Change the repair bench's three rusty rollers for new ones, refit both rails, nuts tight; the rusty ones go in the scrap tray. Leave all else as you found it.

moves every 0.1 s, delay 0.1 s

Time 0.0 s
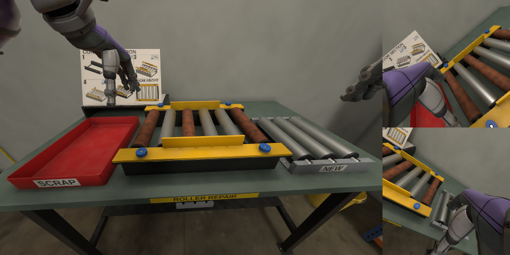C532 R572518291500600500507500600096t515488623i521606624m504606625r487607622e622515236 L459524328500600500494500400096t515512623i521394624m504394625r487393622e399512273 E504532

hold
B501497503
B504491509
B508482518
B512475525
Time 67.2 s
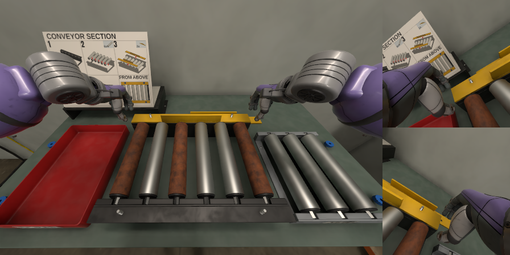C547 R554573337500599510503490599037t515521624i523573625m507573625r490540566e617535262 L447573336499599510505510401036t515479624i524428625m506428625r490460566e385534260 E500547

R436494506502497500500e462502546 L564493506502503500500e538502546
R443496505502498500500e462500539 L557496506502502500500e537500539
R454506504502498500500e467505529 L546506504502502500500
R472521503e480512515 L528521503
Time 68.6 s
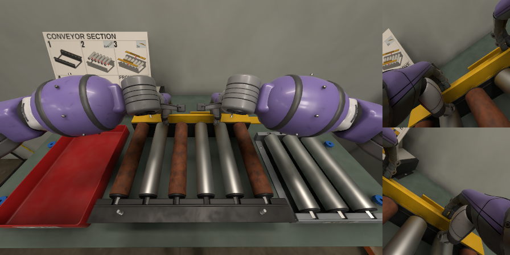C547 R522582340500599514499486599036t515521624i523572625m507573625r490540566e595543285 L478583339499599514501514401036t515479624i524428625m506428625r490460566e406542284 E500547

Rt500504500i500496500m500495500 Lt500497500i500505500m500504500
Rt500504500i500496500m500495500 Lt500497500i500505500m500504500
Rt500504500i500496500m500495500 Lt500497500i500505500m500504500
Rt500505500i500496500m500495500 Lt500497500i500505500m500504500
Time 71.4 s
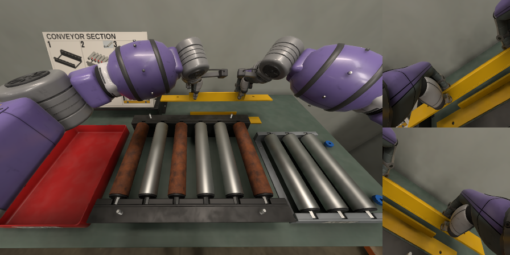C547 R550573366500599513499487599000t515540623i523553625m506554625r490542556e602537280 L505573365500599513501513401000t515460623i524446626m506446625r490458556e438536299 E500547

R498533544 L498534544
R499544527e478516512 L499544527
R499548512e488519504 L499548512e513521497
R498543503e493519500 L498544503e507519496
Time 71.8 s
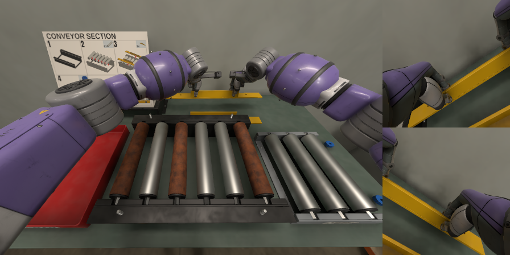C547 R550586385500599513499487599000t515540623i523553625m506554625r489543556e589542289 L506586383500599513501513401000t515460623i524446626m506446625r490458556e452541299 E500547

R498533499e496515498 L498533501e504515497
R499523499 L498524500
R499518499 L499518500
R499511500 L499512500
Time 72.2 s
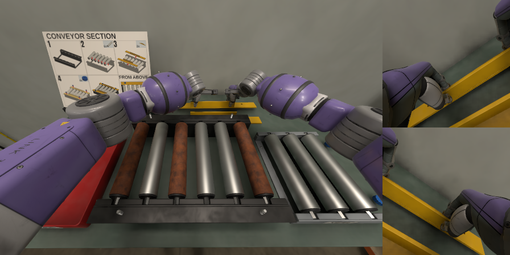C547 R550600385500599514499486599000t515540623i523553625m506554625r489543556e587548289 L505600385500599513501513401000t515460623i524446626m506446625r490458556e454548298 E500547

R499505500
L500501499
R500499499
hold
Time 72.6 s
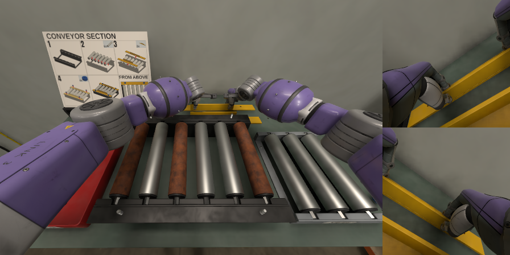C547 R550604386500599514499486599000t515540623i523553625m506554625r489543556e586550289 L505604385500599514501514401000t515460623i524446626m506446625r490458556e455549298 E500547

R500500500t504529486i497485493m499484491 Lt504471486i496517492m499516491
Rt499500500i500499500m500499500 Lt500499500i500501500m500501500
R500499500t500499500i500501500m501501500 L500500500t500501500i499499500m501499500
Rt500500499i499502500m501502500 Lt499500499i497498500m501498500
Rt501500499i499502499m500502499 Lt499500499i499498500m500498500
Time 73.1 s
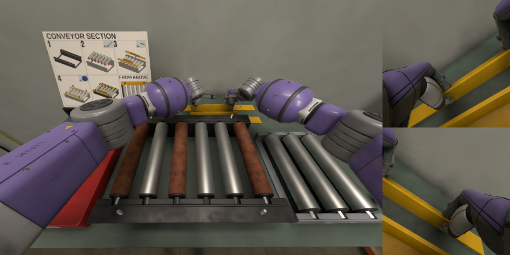C547 R550604386500599514499486599003t514536624i524554625m506555626r489543556e586550289 L505605385500599514501514401003t516463624i525445626m506445626r490458556e455549298 E500547

Rt501499499i500503499m500502499 Lt500501499i499497499m500497499
Rt501493500i500508500m500508499r500499504 Lt500507500i500491500m500492500r500501504
Rt500486501i500513501m500513500r500499505 Lt500515501i500487500m500487500r500502506
Rt500483501i500517501m500517500r501499505 Lt500517501i500484500m500484500r500502506
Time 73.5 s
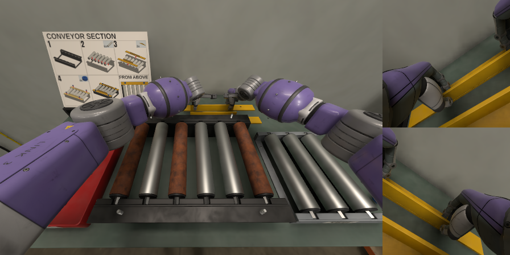C547 R550604386500599514499486599009t515534623i523559625m506558625r489543557e586550289 L505604385500599514501514401010t515466623i524441625m506441625r490458557e455549298 E500547

Rt500483500i500518500m500518500r501499505 Lt500517501i500483500m500483500r500501505
Rt500489500r500499505 Lt500511500m500488500r500500504
Rr500499504
hold
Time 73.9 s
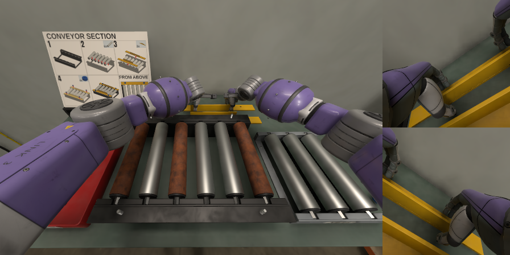C547 R550604386500599514499486599050t515515624i523580625m506580625r490541564e586550289 L505604385500599514501514401050t515485625i524421626m506421625r490460564e455549298 E500547

hold
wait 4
R500496500 L500496500
R500489500 L500489500
R500476500500499500500 L500476500
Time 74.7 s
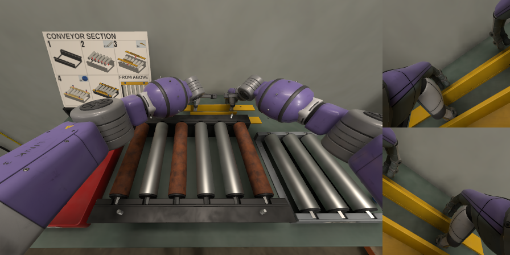C547 R550603386500599514499486599054t515513624i523581625m506581625r490540566e586550289 L505604385500599514501514401054t515488624i524419626m506419625r490460566e455549298 E500547

R500462499 L499462498500501500500
R503453493499497500500 L495453492499504500500
R506452483498492500500e522475491 L489452483497508500500e467476502
R511460470496484500500 L482460472495515500500e454480498
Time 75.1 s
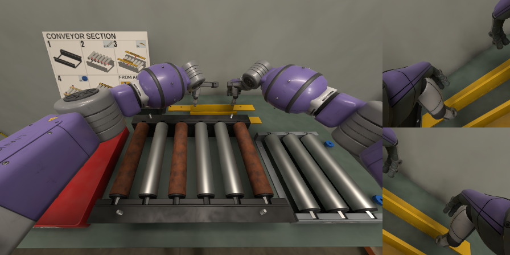C547 R550589384500599514497486599054t515513624i523581625m506581625r490540566e590544288 L504590383500599514499514401054t515488624i524419626m506419625r490460566e449543299 E500547

R516473455493477499500 L475473459494521501500e442487491
R519487446492473498500 L470487451493525502500e439495484
R521494441493470498500 L467494447493528502500e441498479
R522500439494468499500 L466498446494530502500e444500474
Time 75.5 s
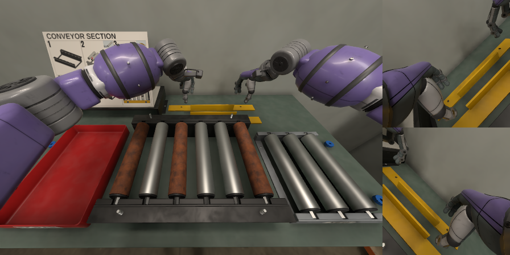C547 R556577367499600506468494595054t515513624i523581625m506581625r490540566e604537278 L495577368501600507472507404054t515488624i524419626m506419625r490460566e427537296 E500547

R521504440495468499500 L466501447495530502500e448501470
R522506441497468500500 L465501447497530501500e451501466
R522506440498468500500 L464502447498531500500e454501462
R523506438498467500500 L462502446498532500500
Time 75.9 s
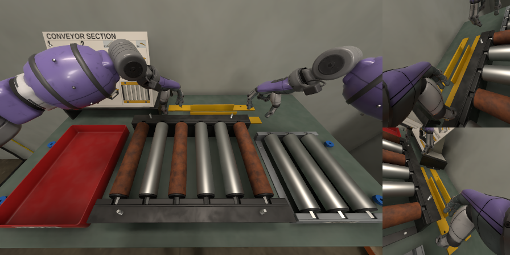C547 R566577342500600501429499571054t515513624i523581625m506581625r490540566e618536260 L481576345500600502434501425054t515488624i524419626m506419625r490460566e404537283 E500547

R523506439498467501500 L462502447498532500500
R523509440498467501500 L462503447498532500500
R522510442499468501500 L464503448498532500500
R519518449499472500500 L466505452499530500500
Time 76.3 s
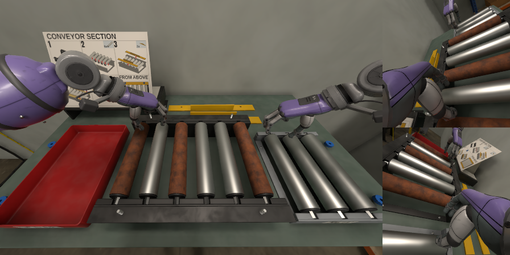C547 R575580317500600501405500531054t515513624i523581625m506581625r490540566e625534243 L465577322500600501408500462054t515488624i524419626m506419625r490460566e388538265 E500547

R514528462499479500500 L472509460499524500500
R508536477498488500500 L481519474498516500500
R504539490499495500500 L490530487498509500500
R502535497499498500500 L496532495
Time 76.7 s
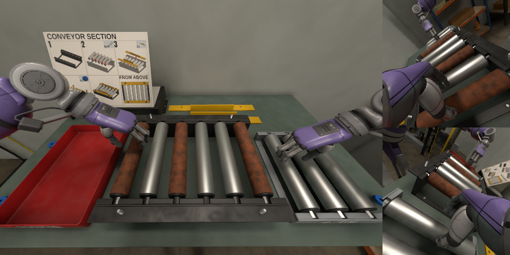C547 R581591300500600501400500500054t515513624i523581625m506581625r490540566e627532234 L454581306500600501400500496054t515488624i524419626m506419625r490460566e381538253 E500547

R501526500 L499526499
R500516500 L500517500e500502500
hold
R500501500 L500501500
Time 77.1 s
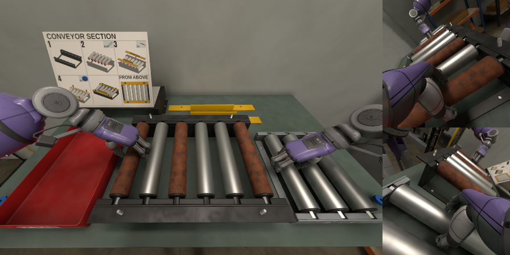C547 R582602299500600500400500499054t515513624i523581625m506581625r490540566e626535236 L453592304500600500400500499054t515488624i524419626m506420625r490460566e381540251 E500547

hold
Lm500499500
R500500501t500506500i500495500m500495500 Lt500494500i500506500m500505500
R500500503t500512500i500489500m500489500 Lt500488500i500511500m500511500
R500500503t500512500i501488500m500488500 Lt500488500i500512500m500512500
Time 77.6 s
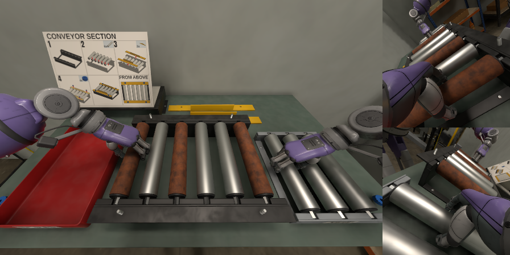C547 R582603300500600500400500499048t515516624i523579625m506579625r490540566e626535236 L453592304500600500400500499048t515485624i524422626m506422625r490460566e381540252 E500547

Rt500504500i500499500m500499500 Lt500496499i499502499m500501499
Rt502526493i499489498m500490496r500500498 Lt502474493i498511497m500511496r500500498
Rt505547480i497478494m499479491r500500497 Lt505454480i497523493m499521491r500500497
Rt507554471i497471491m499473488 Lt507447472i497529490m499527488
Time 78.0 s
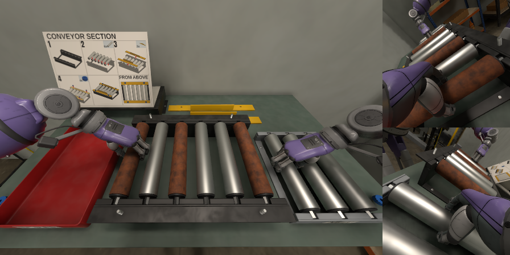C547 R582603300500600500400500499041t515520624i524576625m506576625r490540565e626535237 L453593304500600500400500499040t515480624i524425625m506425625r490460565e381540252 E500547

Ri497471490r500500497 Lm499527488r500500497
Rt507555469i497466488m499468486r500500497 Lt508446470i497534488m499532486r500500497
Rt507554469
R500495500t507552472i496469490m500470488r500500497 L500495500t507448472i497532489m499530487r500499497
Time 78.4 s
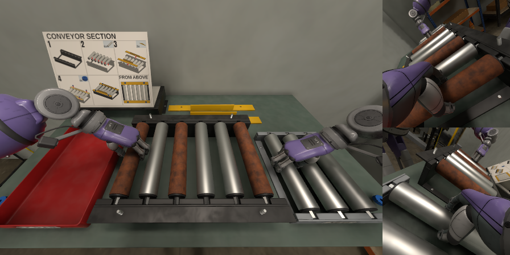C547 R582603300500600500400500499038t515522624i525575625m504575625r490540561e626535237 L453593304500600500400500499038t515478624i524425625m506425625r490460561e381540252 E500547

R500487500t505548477i496473492m502474490 L500488500t506451476i496528492m500526490
R499473500t504542482i497477494m501478492r500501497 L497475500t505457482i497524494m500523492r500499497
R497458500t503537486i498480495m499481493 L492461499t504463486i498521495m500520494
R489448500t503533489i498482496m499482495 L481456498t503467488i498519495m499518494r500499498
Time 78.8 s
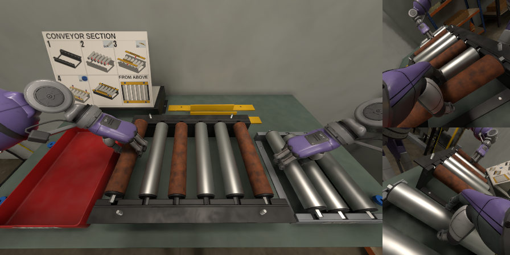C547 R581596300500600500400500499039t515521624i524575625m506575625r490541557e626534236 L452586304500600500400500499038t515479624i524425626m507425625r490458557e381539251 E500547

R478446501t502530490i498483496m500483495r500501499 L465464498t502471491i498517496m499516495
R463456501t502530491m500484495 L450478498t502473492i498516496r500499499
R450471502t502534489i498481496m500482494r500501499e496501523 L441491497t503467489i498519495m499518493
R440482502t504541484i497478494m499479492 L436496497t503463487i498521495m499520493
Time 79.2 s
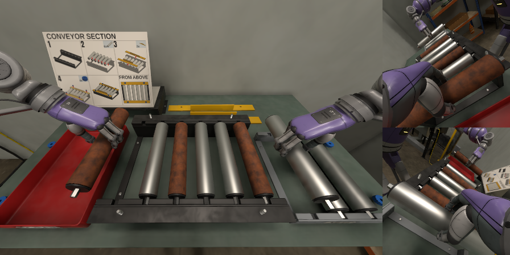C547 R570576301500600500400500499039t515520625i524575625m506575626r490542556e626532237 L436574303500600500400500499039t515480624i524426625m506426626r490457556e378534244 E500547

R436491503t504544481i497477493m499477491 L436499497t504458483i498523494m499522492
R434497502r500501500 L436499497t505455481i497524493m499523491
R435498503t505545480i498476493 L438499497
R434498503t505546480m500477491e473508549 L440503497t505456481
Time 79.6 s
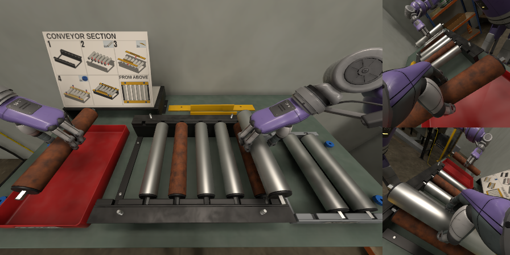C547 R543574301500600499400500498039t515521624i524574625m506574625r490543556e621535253 L409574302501600500400501499038t515480624i524426625m506426625r490457556e376531234 E500547

R433498502501500500500e468506550 L445512497t505456482m500522492
R434498502t505545481e463503549 L457523498t504457483i498523494m500521492
R435498503t505543482i497477494m499478492e459504546 L472532499t504458483i498522494
R435498503t504541483i497478494m499479492e454503543 L485532499500501501500t504460484i498521494m499520492
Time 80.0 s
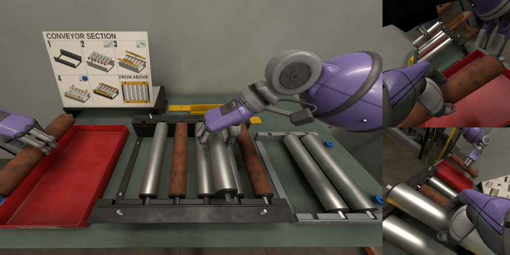C547 R515573302501600500400501498039t515521624i525574625m506574625r490543556e608538274 L388581301501600500400501499038t515480624i523427625m506426625r490457556e376531233 E500547

R434499503t504540484i497479494e449501540 L493525499t504461485m499519493
R434498503501501501500m500480493e446498535 L498514499i498520495
R434498503t504539485e443498530 L500505500t504462486
R434497503e439496525
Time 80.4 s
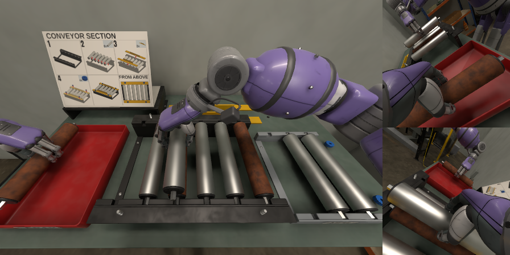C547 R487573303501600500400501499039t515521624i524574625m506575625r490543556e586539291 L385591301500600500400500500039t515480624i523426626m506426625r490457556e376533235 E500547

R435498503e439496519
R439501503e442497513
R448507503e451501507
R465512502e467506502
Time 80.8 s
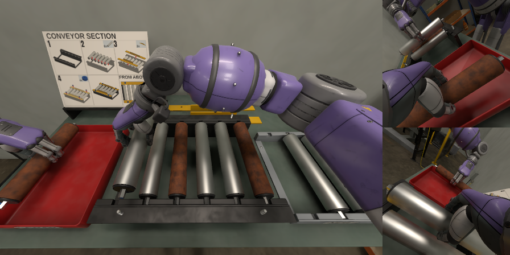C547 R460574304501600499400501499039t515521624i524574625m506575625r490543556e560537300 L385591301500600500400500500039t515480624i523426626m506426625r490457556e376533235 E500547

R482515502e483508500
R495513502
hold
hold
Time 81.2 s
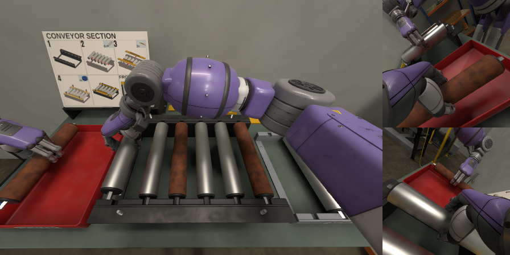C547 R453580304500600500400500499039t515521624i524574625m506575625r490543556e551540300 L385591301500600500400500500039t515480624i523426626m506426625r490457556e376533235 E500547

hold
hold
R500505499 L501505498
R500513499 L501514497t503462486
R500519499 L501522497
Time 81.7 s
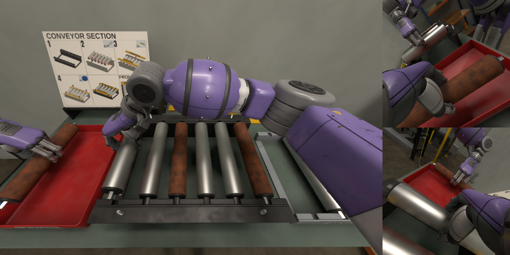C547 R453581304500600500400500499039t515521624i524574625m506575625r490543556e551541300 L385592301500600500400500500039t515480624i523426626m506426625r490457556e376533235 E500547

R500519500 L501526498
R500518499 L501524499
R500515499 L500518500
R501508499 L500509500
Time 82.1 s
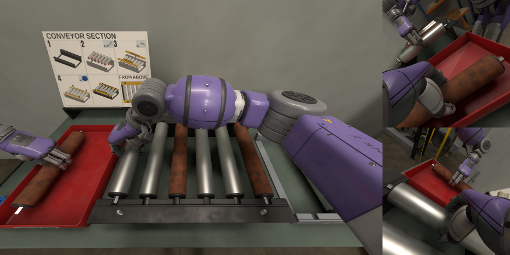C547 R453590304500600500400500499039t515521624i524574625m506575625r490543556e551546299 L385603300500600500400500500039t515480624i523426626m506426625r490457556e376536236 E500547

hold
Rt505541484
hold
R501502500t503532490i498483497m500484495 L500501499t502471491i499515496m500514495
Rt501511498i499494499m500494499 Lt500490498i500505499m500505499
